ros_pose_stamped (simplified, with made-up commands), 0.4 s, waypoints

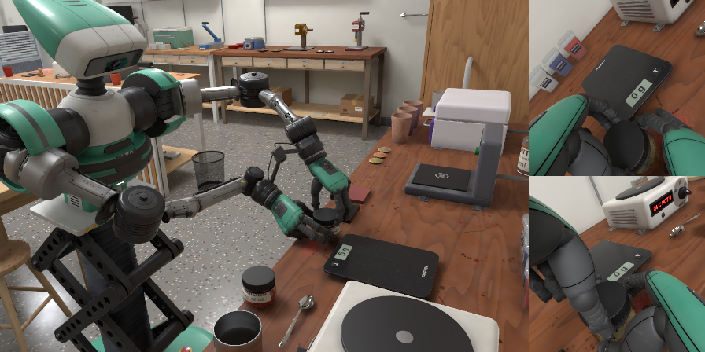R 587 170 24, 71 45 -54, 53 -85 -1, 59, tips 15 12 124, 24 87 125, 6 87 125, -10 43 56, -22 42 51. L 598 172 60, -1 0 -100, -96 29 1, 54, tips 12 -8 125, 24 -78 125, 6 -76 124, -10 -40 61, -21 -40 55. Camera 907 -681 564, -45 80 -40, 88 48 -5
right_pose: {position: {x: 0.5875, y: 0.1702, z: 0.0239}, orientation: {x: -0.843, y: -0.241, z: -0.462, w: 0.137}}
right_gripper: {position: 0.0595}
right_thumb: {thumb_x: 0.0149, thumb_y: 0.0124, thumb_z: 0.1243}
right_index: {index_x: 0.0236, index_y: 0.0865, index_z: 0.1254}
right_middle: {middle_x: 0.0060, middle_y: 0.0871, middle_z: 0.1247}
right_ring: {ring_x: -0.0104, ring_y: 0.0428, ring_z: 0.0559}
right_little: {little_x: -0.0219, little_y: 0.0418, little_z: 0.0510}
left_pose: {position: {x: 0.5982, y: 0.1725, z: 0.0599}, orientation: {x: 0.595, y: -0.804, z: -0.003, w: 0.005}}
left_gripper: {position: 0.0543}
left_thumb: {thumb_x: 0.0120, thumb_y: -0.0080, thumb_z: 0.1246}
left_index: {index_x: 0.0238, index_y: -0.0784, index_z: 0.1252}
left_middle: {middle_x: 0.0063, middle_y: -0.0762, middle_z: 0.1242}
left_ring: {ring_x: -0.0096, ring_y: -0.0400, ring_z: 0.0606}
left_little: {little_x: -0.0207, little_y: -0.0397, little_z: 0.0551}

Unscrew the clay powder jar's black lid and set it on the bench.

right_pose: {position: {x: 0.5865, y: 0.1719, z: 0.0249}, orientation: {x: -0.842, y: -0.240, z: -0.462, w: 0.138}}
right_gripper: {position: 0.0453}
right_thumb: {thumb_x: 0.0202, thumb_y: 0.0602, thumb_z: 0.1082}
right_index: {index_x: 0.0219, index_y: 0.0605, index_z: 0.1218}
right_middle: {middle_x: 0.0062, middle_y: 0.0605, middle_z: 0.1184}
right_ring: {ring_x: -0.0097, ring_y: 0.0423, ring_z: 0.0563}
right_little: {little_x: -0.0213, little_y: 0.0409, little_z: 0.0528}
left_pose: {position: {x: 0.5996, y: 0.1700, z: 0.0596}, orientation: {x: 0.860, y: -0.510, z: 0.000, w: 0.001}}
left_gripper: {position: 0.0406}
left_thumb: {thumb_x: 0.0191, thumb_y: -0.0415, thumb_z: 0.1183}
left_index: {index_x: 0.0217, index_y: -0.0617, index_z: 0.1222}
left_middle: {middle_x: 0.0053, middle_y: -0.0628, middle_z: 0.1203}
left_ring: {ring_x: -0.0095, ring_y: -0.0409, ring_z: 0.0567}
left_little: {little_x: -0.0211, little_y: -0.0408, little_z: 0.0525}
